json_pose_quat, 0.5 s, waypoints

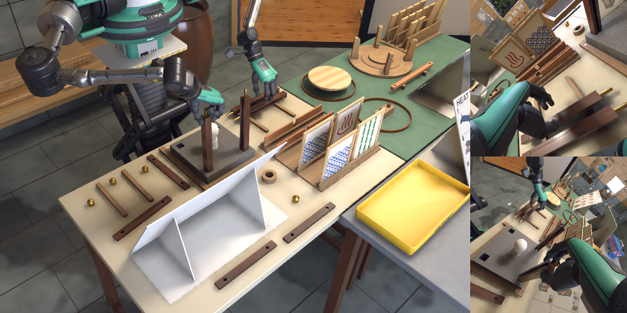R 461 -91 241, -3 -2 -100, -2 100 -2, 17, tips 16 35 124, 23 67 124, 3 67 123, -10 40 67, -21 39 59. L 309 287 72, 0 0 -100, -100 0 0, 28, tips 15 -25 124, 24 -68 125, 6 -68 125, -10 -40 66, -22 -39 59. Base. Camera 1241 -667 980, -55 49 -67, 66 75 1
{"right": {"position": [0.461, -0.091, 0.241], "rotation": [0.014, 0.009, -1.000, 0.012], "gripper": 0.017, "thumb": [0.016, 0.035, 0.124], "index": [0.023, 0.067, 0.124], "middle": [0.003, 0.067, 0.123], "ring": [-0.010, 0.040, 0.067], "little": [-0.021, 0.039, 0.059]}, "left": {"position": [0.309, 0.287, 0.072], "rotation": [0.000, 0.706, -0.709, -0.003], "gripper": 0.028, "thumb": [0.015, -0.025, 0.124], "index": [0.024, -0.068, 0.125], "middle": [0.006, -0.068, 0.125], "ring": [-0.010, -0.040, 0.066], "little": [-0.022, -0.039, 0.059]}, "base": [0.000, 0.000, 0.000]}

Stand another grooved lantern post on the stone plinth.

{"right": {"position": [0.461, -0.090, 0.237], "gripper": 0.002, "thumb": [0.016, 0.051, 0.119], "index": [0.022, 0.061, 0.122], "middle": [0.004, 0.061, 0.121]}, "left": {"gripper": 0.027, "thumb": [0.015, -0.026, 0.124], "ring": [-0.010, -0.040, 0.067], "little": [-0.021, -0.039, 0.059]}}
